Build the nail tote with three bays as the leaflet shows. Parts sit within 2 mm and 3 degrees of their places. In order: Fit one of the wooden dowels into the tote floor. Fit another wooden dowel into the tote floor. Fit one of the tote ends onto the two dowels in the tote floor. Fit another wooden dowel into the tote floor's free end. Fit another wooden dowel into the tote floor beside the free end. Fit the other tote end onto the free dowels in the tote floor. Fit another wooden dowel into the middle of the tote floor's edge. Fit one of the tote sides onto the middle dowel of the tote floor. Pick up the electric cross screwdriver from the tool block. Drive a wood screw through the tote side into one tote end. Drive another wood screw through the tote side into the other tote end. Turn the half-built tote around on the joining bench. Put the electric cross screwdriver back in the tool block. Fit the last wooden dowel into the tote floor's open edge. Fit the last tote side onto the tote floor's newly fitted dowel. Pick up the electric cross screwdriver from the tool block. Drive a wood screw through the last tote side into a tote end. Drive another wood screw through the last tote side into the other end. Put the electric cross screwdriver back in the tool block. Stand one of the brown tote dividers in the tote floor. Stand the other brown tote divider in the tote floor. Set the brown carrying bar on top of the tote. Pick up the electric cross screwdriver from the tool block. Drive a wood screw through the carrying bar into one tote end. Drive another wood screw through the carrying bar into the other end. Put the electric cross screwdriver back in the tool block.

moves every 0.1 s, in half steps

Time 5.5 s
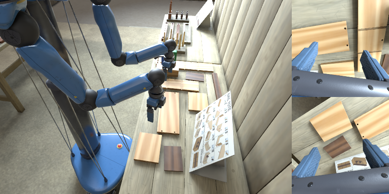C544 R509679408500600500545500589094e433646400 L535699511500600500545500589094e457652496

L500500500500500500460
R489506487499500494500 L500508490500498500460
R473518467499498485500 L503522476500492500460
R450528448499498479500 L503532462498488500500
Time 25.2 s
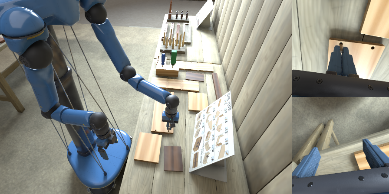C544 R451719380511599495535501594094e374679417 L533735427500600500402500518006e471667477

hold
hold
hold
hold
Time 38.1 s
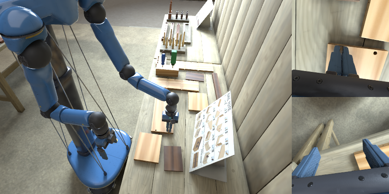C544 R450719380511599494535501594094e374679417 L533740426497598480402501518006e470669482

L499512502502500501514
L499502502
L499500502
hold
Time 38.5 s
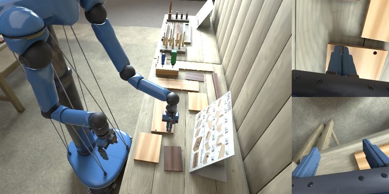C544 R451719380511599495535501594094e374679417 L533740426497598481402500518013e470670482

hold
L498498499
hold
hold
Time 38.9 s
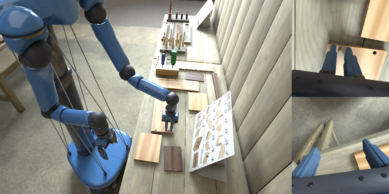C544 R450719380511599494535501594094e374679417 L533740426497598481402500518020e470669482

hold
hold
L501478503
L504456506500504500500
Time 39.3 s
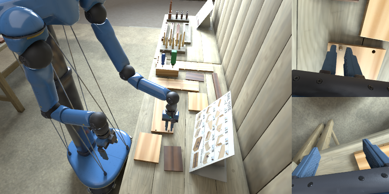C544 R451719380511599495535501594094e374679417 L533737427497598481402500518020e469670483

L514446520501514498500
L525446536503526497500
L545444558505540491500
L561442574506550487500
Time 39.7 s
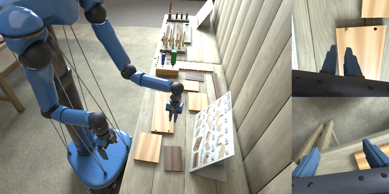C544 R450719380511599495535501594094e374679417 L540725436498599484409505541020e472669485

L574452585509550486500
L580466587512546485500
L582472588513540486500
L581474590513534488500
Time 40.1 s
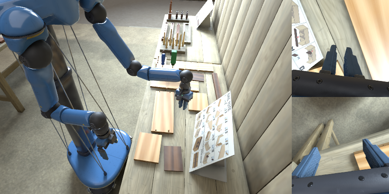C544 R451719380511599495535501594094e374679417 L558717456504600492428509569020e480666489

L580472592511530487500
L575468594511526487500
L568464596510522489500
L563460598512518491500
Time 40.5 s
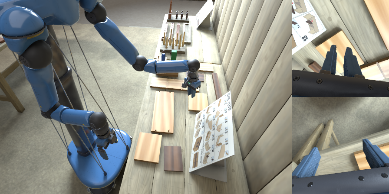C544 R451719380511599495535501594094e374679417 L574710477512599498443508582020e489661494

L557456598511514493500
L552454601509514493500
L545452602509512493500
L540450605509510493500
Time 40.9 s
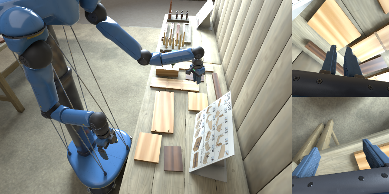C544 R451719380511599495535501594094e374679417 L585700499517598504452505587020e496655502

L533446605508508494500
L529444605508508496500
L523444605508508496500
L515446603508506496500
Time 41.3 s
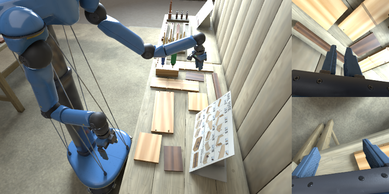C544 R451719380511599495535501594094e374679417 L591688522521598508457502590020e501650512

L510454586508504496500
L505464563505502498500
L501480532
L501492509
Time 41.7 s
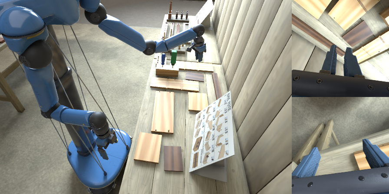C544 R451719380511599494535501594094e374679417 L592681534522597510459500591020e503647518

hold
hold
hold
hold
B498500506
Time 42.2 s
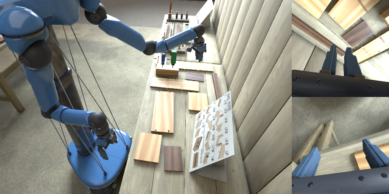C544 R451719380511599495535501594094e374679417 L592681534522597510459500591020e503647518

B495500520
B491499537
L496498505 B488498548
B487498549
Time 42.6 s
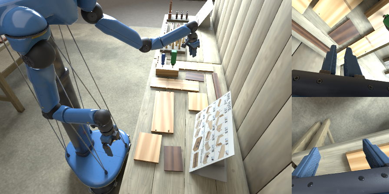C544 R456719387511599496525501597094e375679416 L581682553521597513450499586020e494647529

B490499540
B495499522
hold
hold
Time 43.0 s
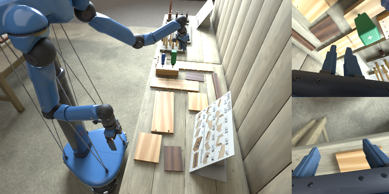C544 R458719393512599496518502598094e376679415 L570681569520597514443500582020e486647537

hold
hold
hold
hold
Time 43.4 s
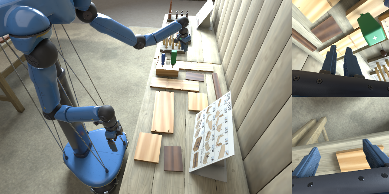C544 R459719392512599497518501598094e376679415 L571681568520597514443500582020e486647537

hold
hold
hold
L500500504502500501500
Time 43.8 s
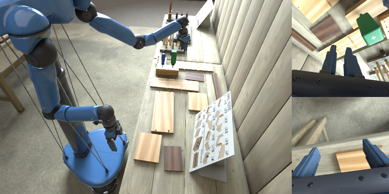C544 R458719392512599497518501598094e376679415 L571681568520597514443500582020e486647537

L491498536508504502500
L482496573516510504500
L470504598518520508500
L462518609516526509500
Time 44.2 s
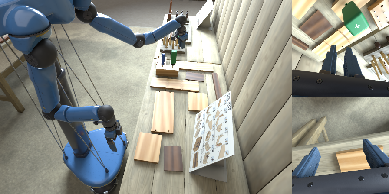C544 R458719392512599497518501598094e376679415 L567681582518596522451490586020e485646541

L451538603505532507500
L445556586495538509500
L436574565488538509500
L430584548483538509500
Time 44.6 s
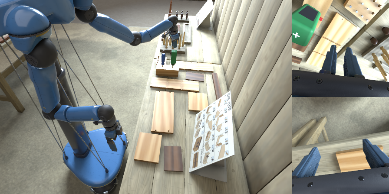C544 R458719392512599497518501598094e376679415 L556693601517597515476489596020e478649551

L423590530485536510500
L422590521488532514500
L421592511491528516500
L421588506493526517500
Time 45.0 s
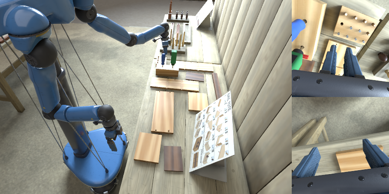C544 R458719392512599497518501598094e376679415 L539713606509600502501498600020e470653556

L430576502496522516500
L449554501499516513500
L470530500
L491508500501502503500
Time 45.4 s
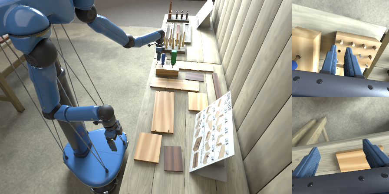C544 R458719392512599497518501598094e376679415 L527726607500600499513501599020e466656556

hold
hold
hold
hold
L503498499
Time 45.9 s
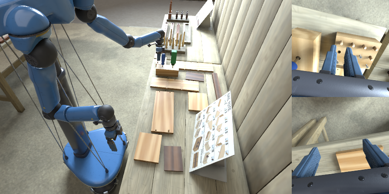C544 R458719392512599497518501598094e376679415 L527726607500600500514500599020e466656556

hold
hold
hold
L497520501501500498500
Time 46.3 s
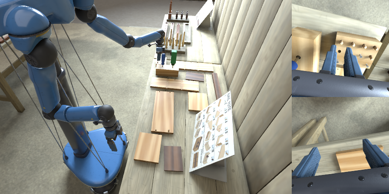C544 R458719392512599497518501598094e376679415 L527727606500600500514500599020e467656556

L495540502
L496540500
L499528502
L502516501
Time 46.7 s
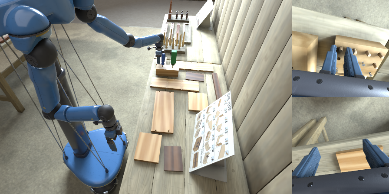C544 R458719392512599497518501598094e376679415 L527734607500600500514500599020e467655557

hold
hold
hold
L498500499502500501480
hold
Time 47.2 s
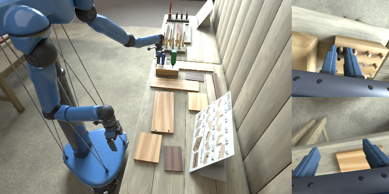C544 R458719392512599497518501598094e376679415 L527735607500600500514499599020e468654557

L500500500500500500500
hold
hold
hold
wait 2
